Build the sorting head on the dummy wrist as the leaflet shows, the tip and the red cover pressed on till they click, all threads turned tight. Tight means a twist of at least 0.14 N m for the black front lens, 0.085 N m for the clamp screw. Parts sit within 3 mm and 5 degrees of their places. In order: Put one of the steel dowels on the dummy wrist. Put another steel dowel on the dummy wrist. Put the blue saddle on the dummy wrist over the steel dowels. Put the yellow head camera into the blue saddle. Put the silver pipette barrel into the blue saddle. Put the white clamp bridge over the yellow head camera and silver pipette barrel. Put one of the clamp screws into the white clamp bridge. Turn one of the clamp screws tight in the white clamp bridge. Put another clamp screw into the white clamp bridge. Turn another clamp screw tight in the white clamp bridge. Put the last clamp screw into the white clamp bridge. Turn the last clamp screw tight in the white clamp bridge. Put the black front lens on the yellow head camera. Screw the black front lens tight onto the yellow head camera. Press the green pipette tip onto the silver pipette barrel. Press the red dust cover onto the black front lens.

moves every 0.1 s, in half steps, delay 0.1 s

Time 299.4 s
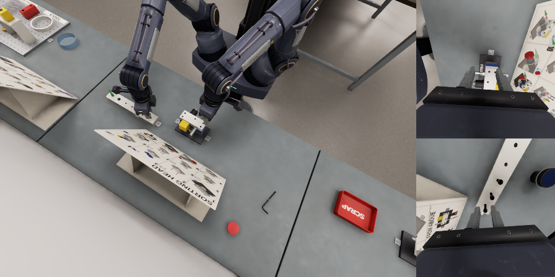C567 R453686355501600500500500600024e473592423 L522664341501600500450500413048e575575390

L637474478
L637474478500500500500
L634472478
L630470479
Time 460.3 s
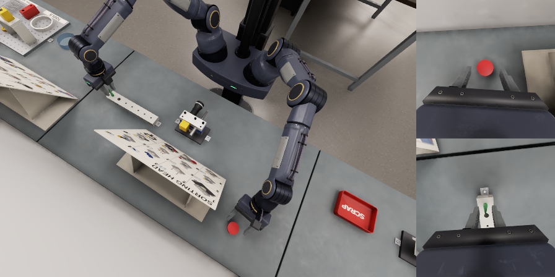C567 R407687382500600500550500587028e457596435 L546691244463582456423500564066e592621341

R501530501
R500514503
hold
hold
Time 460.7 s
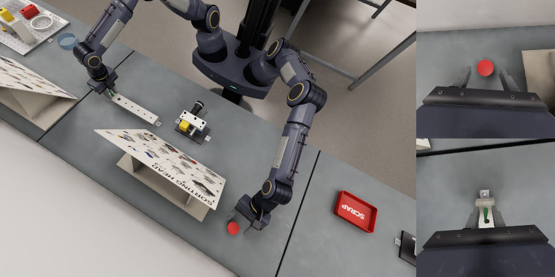C567 R407693382500600500550500587028e456599433 L546691244463582456423500564066e592620341

R501498501500500500472
hold
hold
hold
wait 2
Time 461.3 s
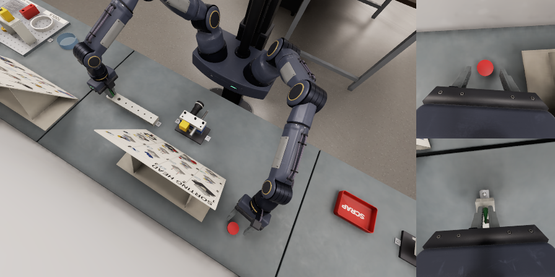C567 R407693382500600500550500587011e456599433 L546691244463582456423500564066e592620341

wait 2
R501480501
R501458501
R509428503499498501500
R521408501494492503500
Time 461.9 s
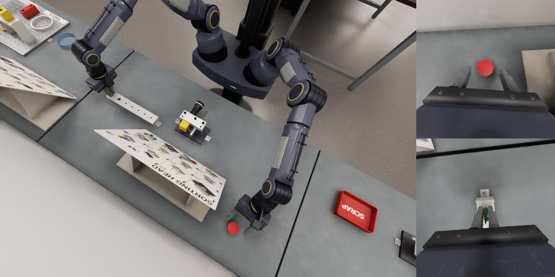C567 R407687382500600500550500587010e457595436 L546691244463582456423500564066e592620341

R548398502486482509500
R575400504479474516500
R599408502472466523500
R615424498468460527500
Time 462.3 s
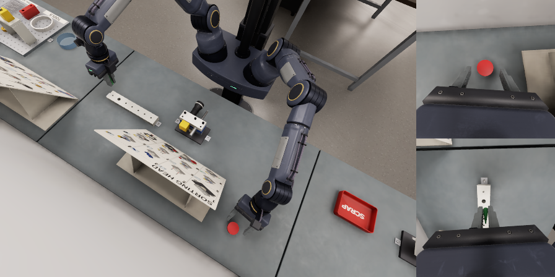C567 R419666382492599488536515592010e470579453 L546691244463582456423500564066e592620341

R623444495468456533500
R624460493469456537500
R624474493471458541500
R622482493475460543500
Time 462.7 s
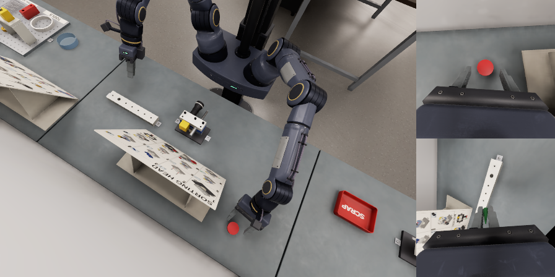C567 R441656381477590463503539592010e481572471 L546691244463582456423500564066e592621341

R609492492479466541500
R593500494482472538500
R585506494482474535500
R583510492485476535500
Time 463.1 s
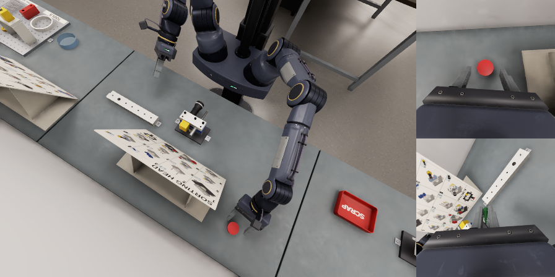C567 R467654379464571440464549579010e486571482 L546691244463582456423500564066e592621341

R588514491485478541500
R589516487483480543500
R593522485483480545500
R593528485482482547500e550506330
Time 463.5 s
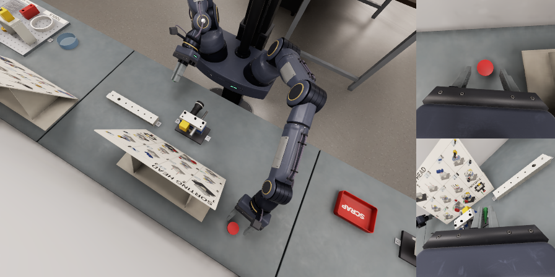C567 R483657378457554428441544568010e486570471 L546691244463582456423500564066e592621341

R590532485482486547500
R585538482485488547500
R582544482488490547500
R576548480488494544500e663586369
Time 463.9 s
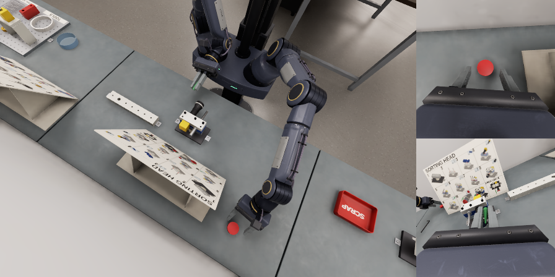C567 R505665374452526416419524554010e510579425 L546691244463582456423500564066e592621341

R572556473486496545500e672606397
R558556467489496543500e637610424
R527544462493498530500
R505526463496500516500
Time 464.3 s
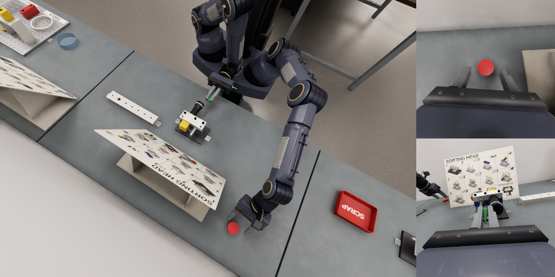C567 R519677367450503413413502550010e539600408 L546691244463582456423500564066e592621341

R494510475
R493502487
hold
R497500500
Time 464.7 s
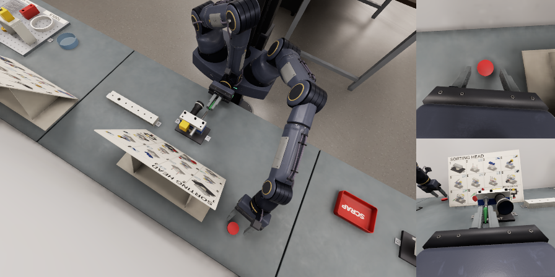C567 R519679362450500413413500550010e539602407 L546691244463582456423500564066e592621341

hold
hold
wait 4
R499498501
R496498499499500501500
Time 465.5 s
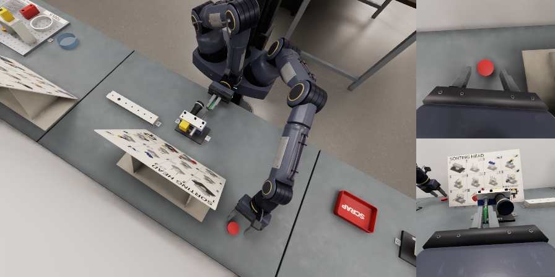C567 R519679361450500413413500550010e539602407 L546691244463582456423500564066e592621341

R496498496
R494498494
R494498494
R493498493
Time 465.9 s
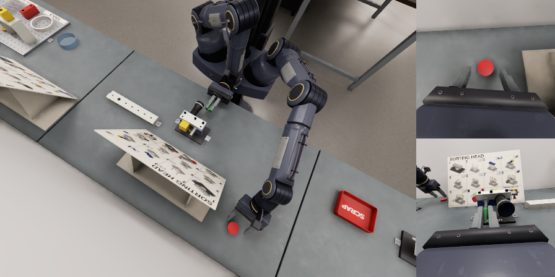C567 R518679360450499413413499550010e538602406 L546691244463582456423500564066e592621341

R493500493
R491498492
R491498489
R490498487
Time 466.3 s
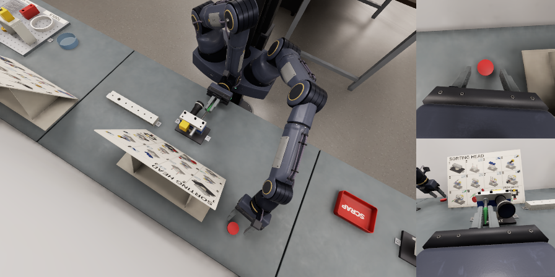C567 R517679359450499413413499550010e537602406 L546691244463582456423500564066e592621341

R490500487
hold
hold
R497498497
R500498500500500500513
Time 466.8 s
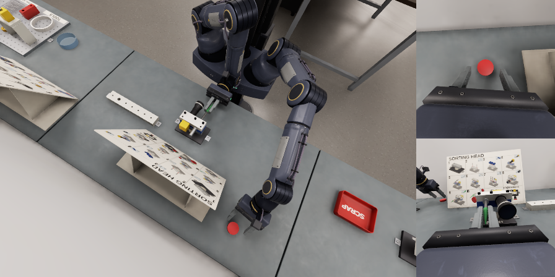C567 R516679358450499413413499550010e537602406 L546691244463582456423500564066e592621341

R500498503
hold
hold
R500496503 L499498501
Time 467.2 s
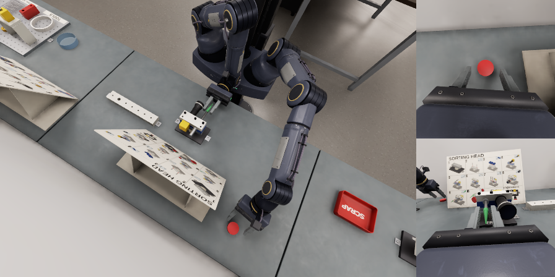C567 R516679358450499413413499550023e537602406 L546691244463582456423500564066e592621341

R500484503 L494510497497502500500
R500468503499500499500 L489522492
R493450504499500496500 L486528489
R480438509500500489500 L486526489500500500460
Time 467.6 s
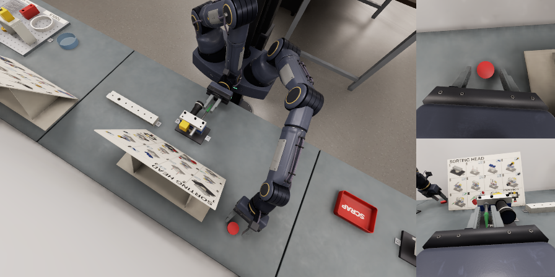C567 R516673358450500413413501550023e534596410 L544696242463582456424500565066e590626339

R452442517498502470500 L491514494500500500460
R422454527498504451500 L497502500499500501460
R400466533498506436500
R389474539498510428500 L500498503500500500460
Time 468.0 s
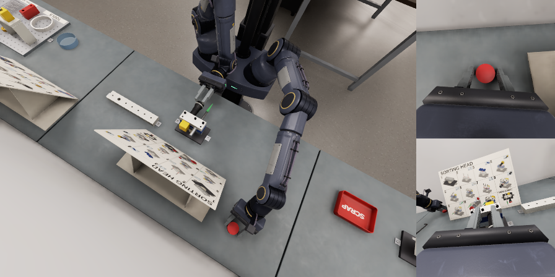C567 R502663362451516414419528552023e511579425 L543698241463581456424500565044e589629339

R384478540498516425500 L500498503500500500490
R384476540499520426500 L500498503500500500490
R386476542502526426500 L500498503500500500490
R391474542502530429500
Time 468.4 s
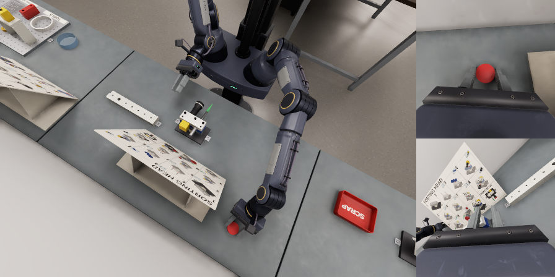C567 R479659369453539421449561560023e490571450 L543698241463582456424500565044e589629339

R414476533502526443500
R434480525501520456500
R445482522503520463500 L501498501
R445482522503520466500
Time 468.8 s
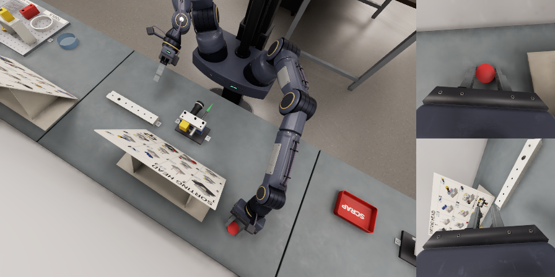C567 R460654376460560431491573568023e486571479 L543698241463582456424500565044e589630339

R445480522501518470500
R442480522503518475500
R449480520503516477500
R459484516501510484500
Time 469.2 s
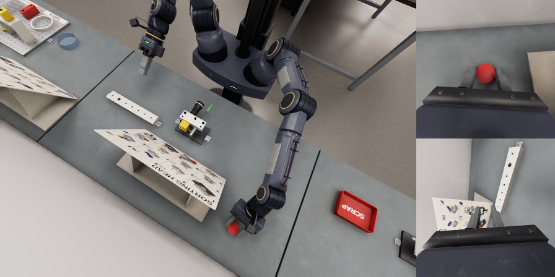C567 R448650380464569437515571569023e486571484 L543698241463582456424500565044e589630339

R472488512501504493500
hold
hold
hold
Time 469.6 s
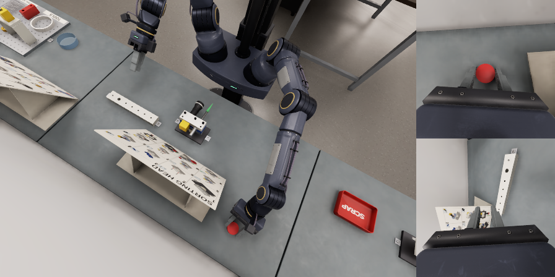C567 R444649381465570438519570569023e486571484 L543698241463582456424500565044e589629339

hold
hold
hold
Le492500503
hold
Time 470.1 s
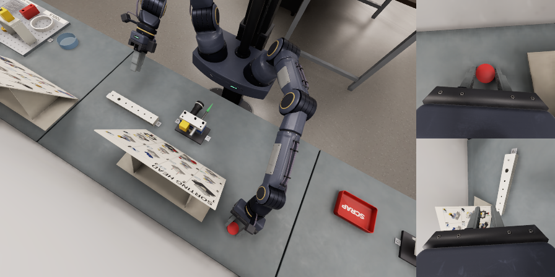C567 R444649381465570438518570569023e486571484 L543698241463582456424500565044e588629339

R500498503 L500488503e487494504
L501472504
L500446511501496501500
L500422525503490506500
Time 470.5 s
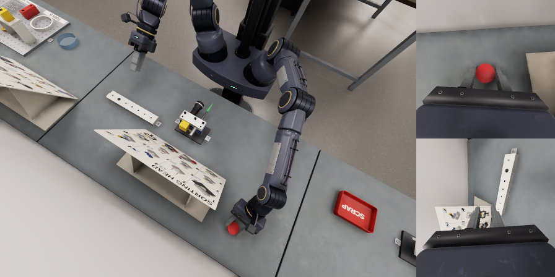C567 R444649381465570438518570569023e486571484 L543696241463582456424500565044e587627340

L499408550506480511500
L498404576511466520500
L495412596516456527500
L494424609519450530500
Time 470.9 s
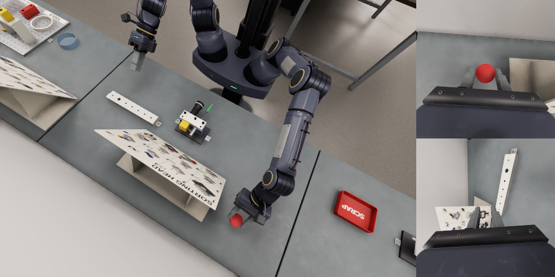C567 R444649381465570438518570569023e486571484 L542675253462580453413488548044e591600353

L492438619520446534500
L490446625521442538500
L490458625523442539500
L487466627524440541500
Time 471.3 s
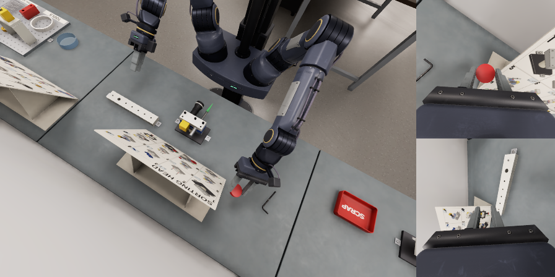C567 R444649381465570438518570569023e486571484 L540663278462577448409460508044e593580374

L487474625524440541500
L487482613523446539500
L485488609522448541500
L485494606520448539500
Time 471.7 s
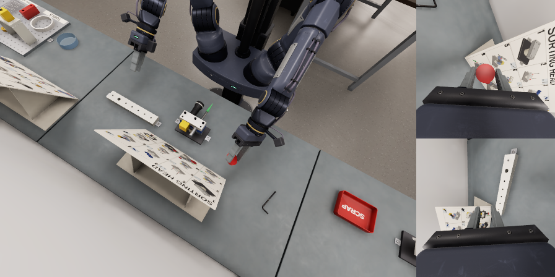C567 R444649381465570438518570569023e486571484 L537658303461574445431437464044e592570395

L482498606520448539500
L478502616523444545500
L478508622526442551500
L477514626526440554500
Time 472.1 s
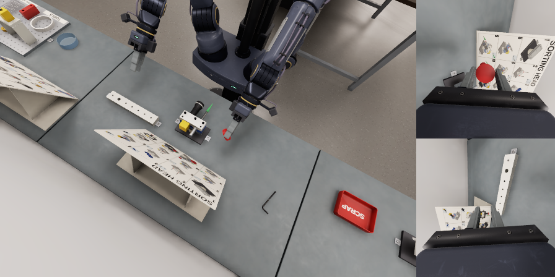C567 R444649381465570438518570569023e486571484 L533658327461570440475429434044e587567417

L475520625526440556500
L473530625526440559500
L470538622527440561500
L467546613529442559500
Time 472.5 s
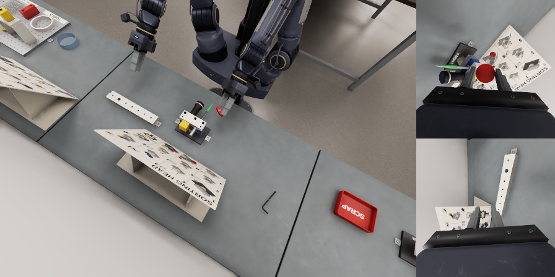C567 R444649381465570438518570569023e486571484 L527663354460564435536446424044e581570439

L465554603529446559500
L464560585526450556500e450512496
L461558557522458549500e429518484
L458550526519468538500e425520471
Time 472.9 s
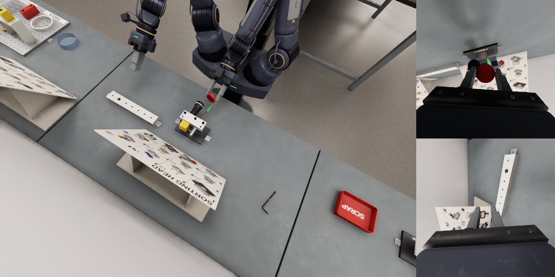C567 R444648382465570438518570569023e486571484 L520673372460560431575479438044e574573443

L462530493511482523500e442514459
L472512478506494511500e466508463
L486504480
L494498489
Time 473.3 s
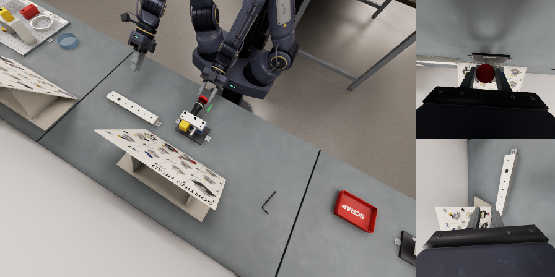C567 R444649381465570438518570569023e486571484 L511681373460558429587499450044e562577437

L499498493
hold
hold
hold
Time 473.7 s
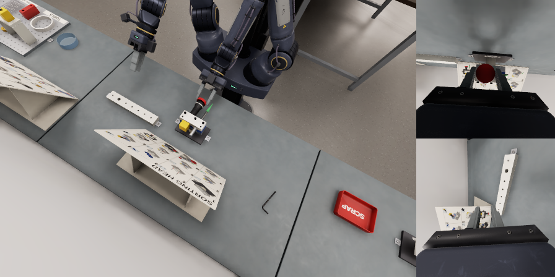C567 R444649381465570438518570569023e486571484 L510681371459558430586500450044e561577435

hold
hold
L504498499
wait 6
L503498500500498500500
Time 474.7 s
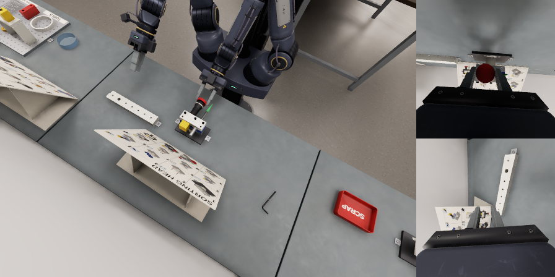C567 R444649381465570438518570569023e486571484 L511681371459558430586500450044e561577435

L500496497
L499496496500498500500
L499498493
L497498492
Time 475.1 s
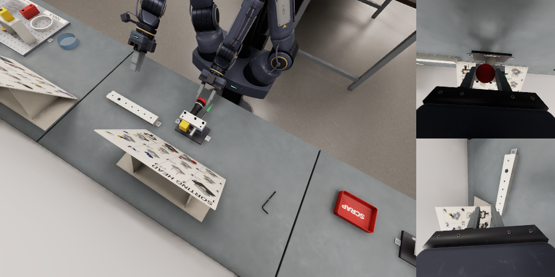C567 R444649381465570438518570569023e486571484 L510681370460558429587500451044e561577435

L496498490
L497498492
L497500492
L497500492
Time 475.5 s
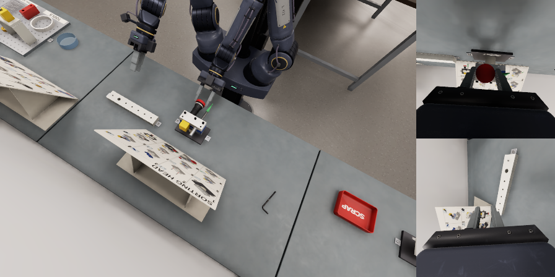C567 R444649381465570438518570569023e486571484 L509680368460558429587500451044e560577433

L496498490
L494498489
hold
hold
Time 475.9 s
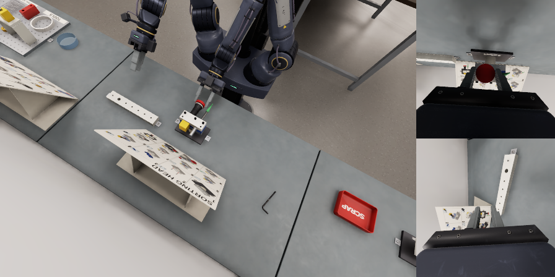C567 R444648382465570438518570569023e486571484 L509681368460559429587499451044e560577433

L500498500
L503498506
L506500506
hold
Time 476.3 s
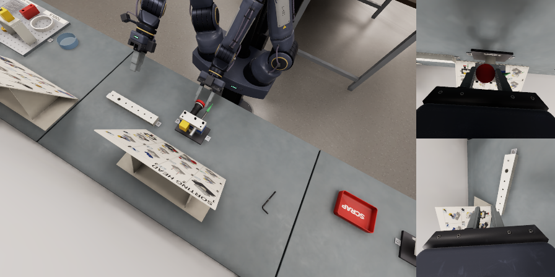C567 R444649381465570438518570569023e486571484 L509680368460558429587500451044e560577433

hold
L504498504500500500510
hold
hold
hold
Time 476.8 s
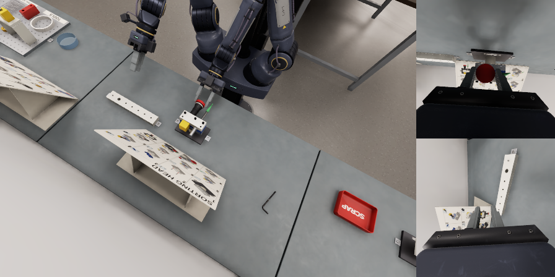C567 R444649381465570438518570569023e486571484 L509680368460558429587500451052e560577433

hold
hold
L503498500
L501482501
L504462501e540484514
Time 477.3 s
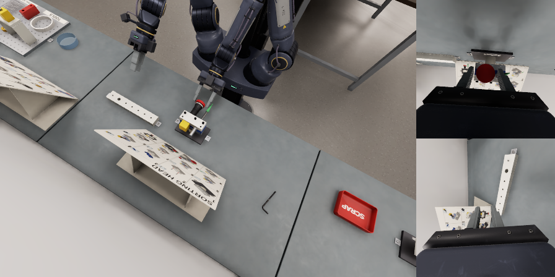C567 R444649381465570438518570569023e486571484 L509680368460558429587500451054e561576434

L513438496504500499500e571472511
L524428490508500494500e596462488
L544436478517500491500e620456433
L563452470525500486500e639464376
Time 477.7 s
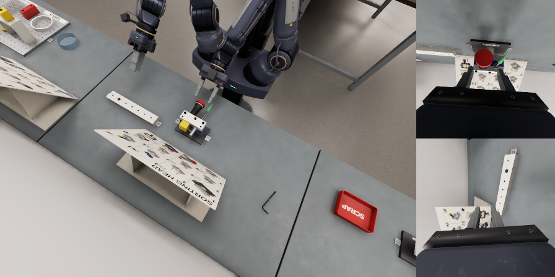C567 R444649381465570438518570569023e486571484 L512667367462562432587500451054e581569429

L578456461530500481500e652484360
L582450460531500480500e648506393
L576448466528500483500
L555458478520502489500
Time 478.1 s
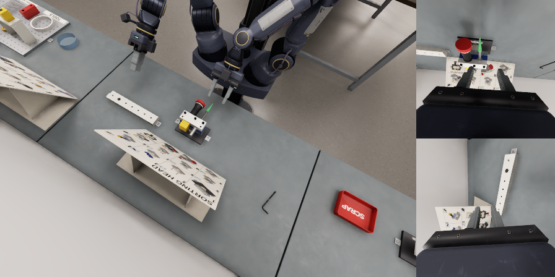C567 R444649381465570438518570569023e486571484 L526659360469578445587500451054e606567409

L532472487510502493500
hold
L503498500
hold
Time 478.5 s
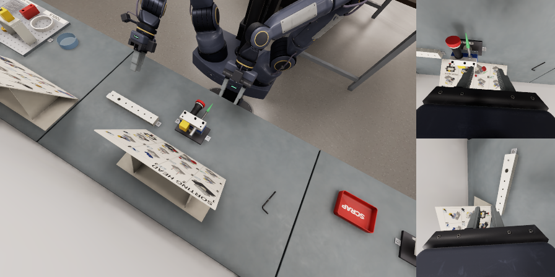C567 R444649381465570438518570569023e486571484 L534652356473584453587500450054e617569406

hold
L501498501
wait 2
L500498500
hold
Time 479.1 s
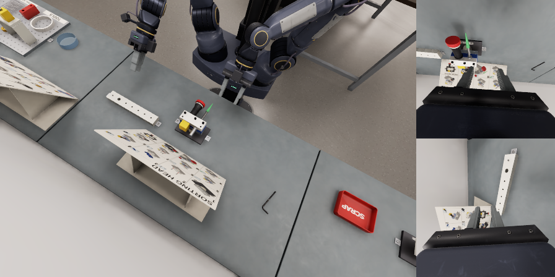C567 R444649381465570438518570569023e486571484 L534652356473584453587500451054e617569406

hold
hold
hold
hold
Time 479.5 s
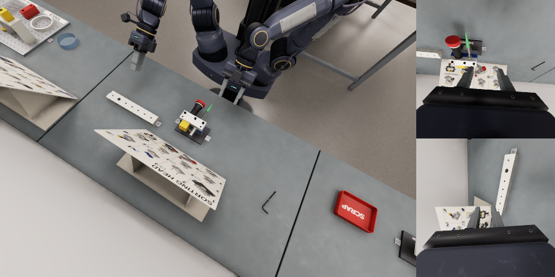C567 R444649381465570438518570569023e486571484 L534652356473584453587500451054e617569406

hold
hold
hold
hold
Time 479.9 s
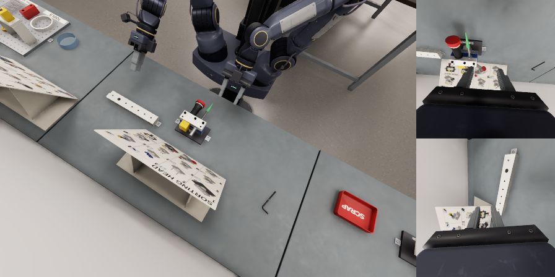C567 R444649381465570438518570569023e486571484 L534652356473584453587500451054e617569406

done
